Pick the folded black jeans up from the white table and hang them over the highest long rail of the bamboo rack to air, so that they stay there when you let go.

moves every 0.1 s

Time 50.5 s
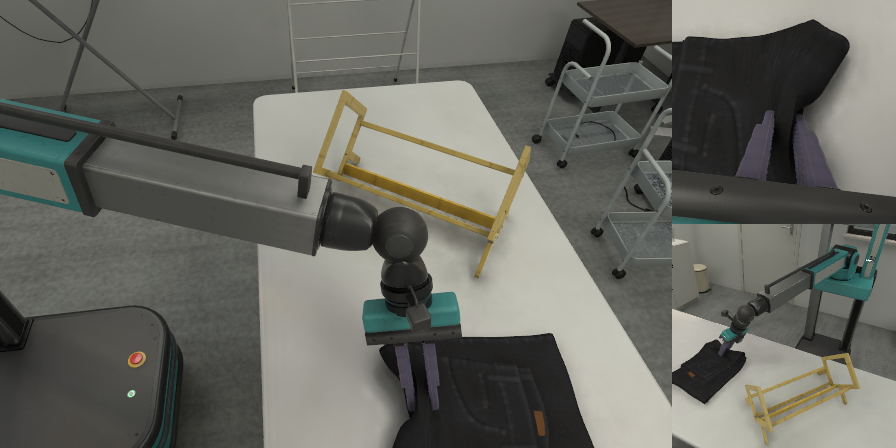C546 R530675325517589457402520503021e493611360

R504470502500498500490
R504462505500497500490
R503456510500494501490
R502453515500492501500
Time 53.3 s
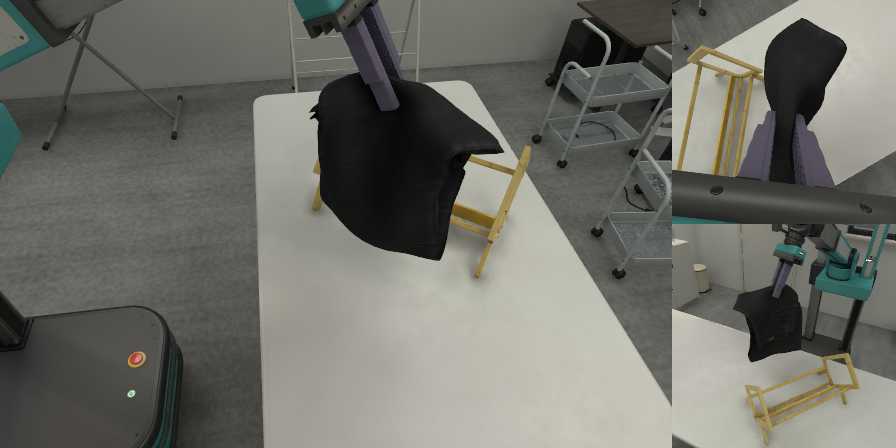C546 R517585387543590489450514414019e464531394

hold
hold
hold
hold
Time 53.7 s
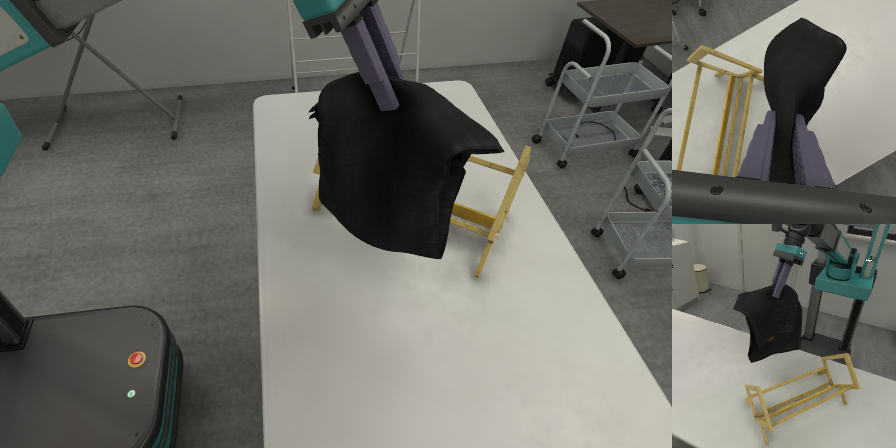C546 R517585387543590489450514414019e464531394

hold
hold
hold
hold
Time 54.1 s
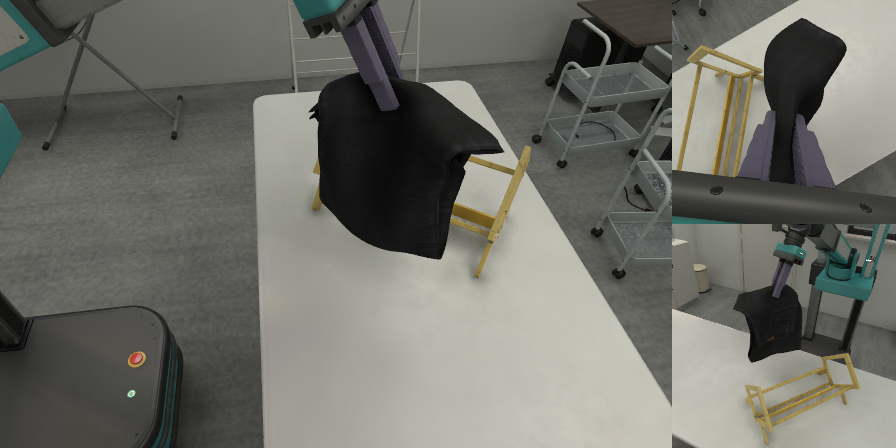C546 R517585387543590489450513414019e464531394

hold
hold
hold
hold
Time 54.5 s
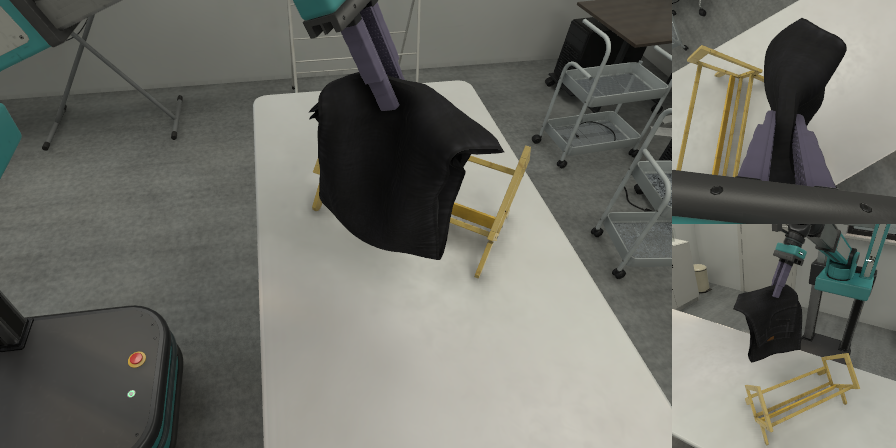C546 R517585387543590489450514414019e464531394

hold
hold
hold
hold
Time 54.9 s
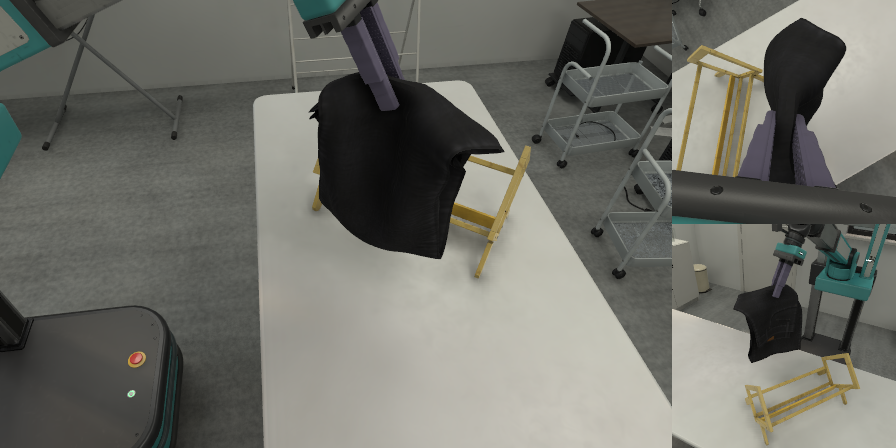C546 R517585387543590489450513414019e464531394

hold
hold
hold
hold
hold
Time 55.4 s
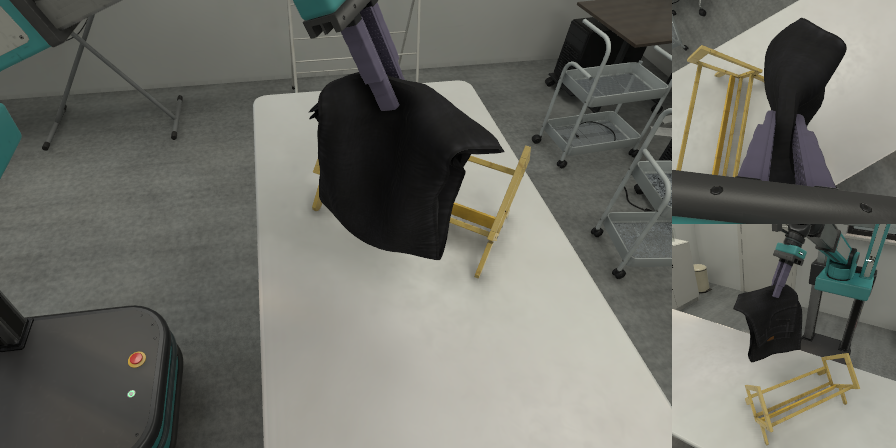C546 R517585387543590489450514414019e464531394

hold
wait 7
R501498507
R504497515501499499500
R509497528
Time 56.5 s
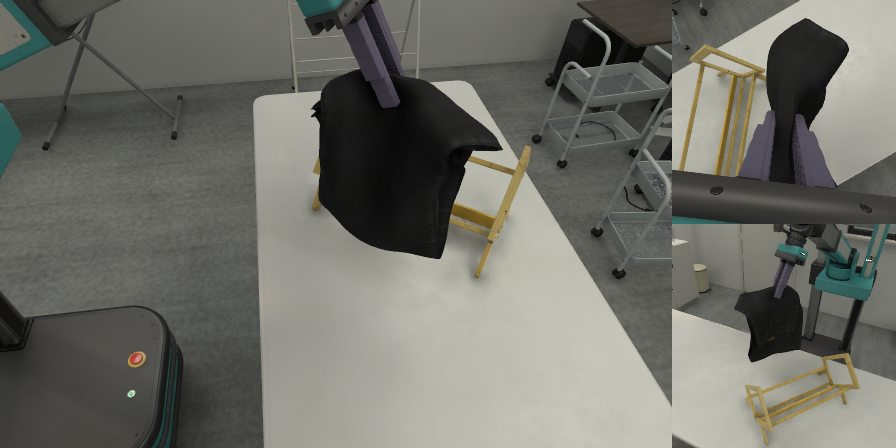C546 R517585390543590490451514414019e464531396

R512497539502500499500
R515497549502500499500
R517496553502500498500
R519496553502499498500
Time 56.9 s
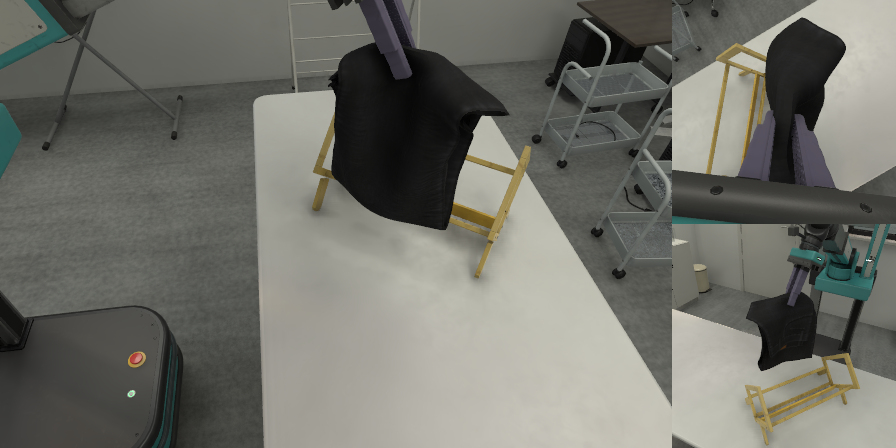C546 R524584408544589491450516415019e470531411

R521497552502499498500
R524498550502499499500
R526498550502500499500
R527498550502500498500
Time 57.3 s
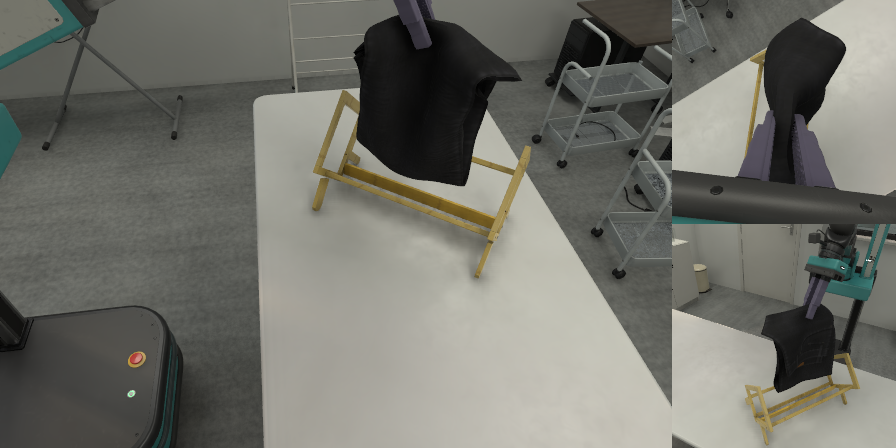C546 R534584429545589493450518415019e480530429

R528498549502499498500
R528498548502499498500
R527499548
R523506543502499498500
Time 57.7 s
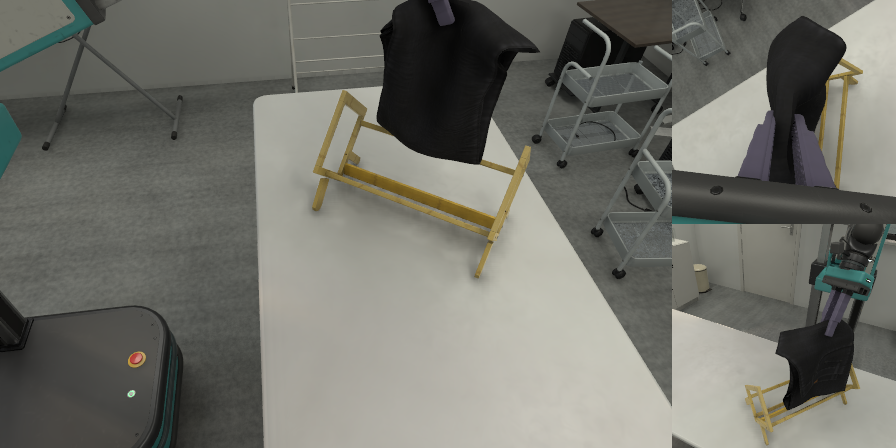C546 R546584450546589495450521416019e491530446

R518515534503499498500
R511527521
R505535509503500498500
R498538497503500498500
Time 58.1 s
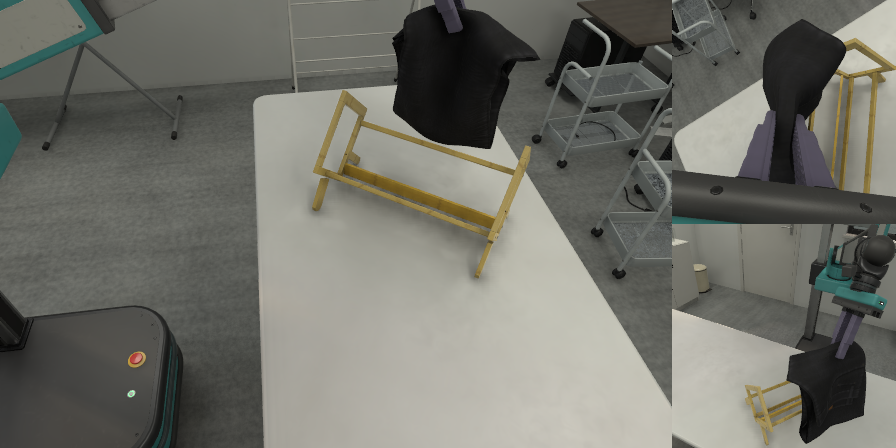C546 R552595460548588497451524416019e496540454

R492537488503499498500
R488533481504499498500
R486528476505500497500
R484522473506500496500
